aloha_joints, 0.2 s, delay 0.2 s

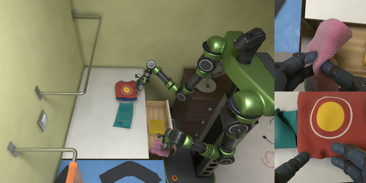R joints 36 7 111 53 -113 68, 515 -387 902, 47 0 -88, 0 -100 0, 32, tips 0 -25 145, 12 24 146, -12 24 146. L joints -6 -19 140 40 -102 107, 349 125 895, 19 0 -98, -1 -100 0, 3, tips 0 8 145, 12 -12 146, -12 -12 146. Torso joints 597. Base. Camera 596 730 2075, -5 -68 -73, -100 3 5
[-0.107, -0.335, 2.441, 0.693, -1.773, 1.860, 0.03, 0.000, 0.008, 0.145, 0.012, -0.012, 0.146, -0.012, -0.012, 0.146, 0.623, 0.129, 1.933, 0.922, -1.972, 1.193, 0.25, 0.000, -0.025, 0.145, 0.012, 0.024, 0.146, -0.012, 0.024, 0.146, 0.597, 0.000, 0.000, 0.000]

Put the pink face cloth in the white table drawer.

[-0.111, -0.389, 2.281, 0.678, -1.653, 1.765, 0.00, 0.000, -0.024, 0.124, 0.012, 0.013, 0.134, -0.012, 0.014, 0.134, 0.623, 0.129, 1.933, 0.922, -1.972, 1.193, 0.26, 0.000, -0.025, 0.146, 0.012, 0.025, 0.146, -0.012, 0.024, 0.146, 0.597, 0.000, 0.000, 0.000]
